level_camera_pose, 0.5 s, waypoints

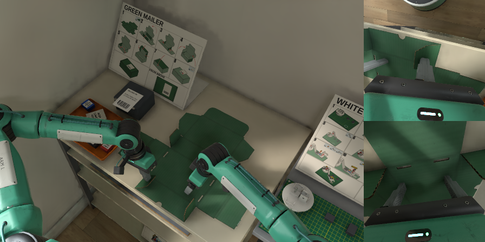R 47 1079 591, -22 96 16, -59 0 -81, 92. L -123 1050 590, 20 97 -15, -78 25 57, 0. Base. Camera 1896, 0 78 62, 100 0 0
R512770398478596516441500419092 L469763397520597485422525557000 B500500500

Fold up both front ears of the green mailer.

R511772398478596516441499419092 L472770395516598488421520558000
